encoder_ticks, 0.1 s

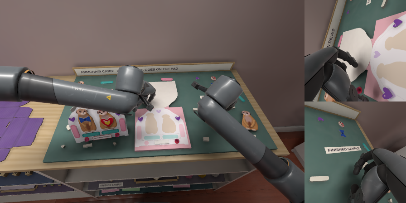R joints 10 40 -29 128 6 -111 85, 482 -262 56, -3 3 -100, 66 -75 -4, 10, tips 17 28 107, 26 65 109, 6 44 75, -13 41 67. L joints 79 55 -94 123 44 -61 57, 519 40 62, 5 28 -96, -79 60 14, 48, tips 17 -3 123, 27 -90 125, 6 -43 75, -13 -40 67. Torso joints 655. Base. Camera 126 -1 554, 63 0 -77, -1 -100 0
2166,2506,1721,3499,2116,787,3017,10,17,28,107,26,65,109,6,44,75,-13,41,67,2952,2679,977,3447,2550,1348,2695,48,17,-3,123,27,-90,125,6,-43,75,-13,-40,67,655,0,0,2048

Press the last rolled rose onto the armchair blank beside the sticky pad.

2206,2505,1777,3388,2128,785,3047,10,17,28,107,26,65,109,6,44,75,-13,41,67,2940,2657,965,3486,2490,1178,2884,47,17,-3,123,27,-90,125,6,-43,75,-13,-40,67,655,0,0,2048
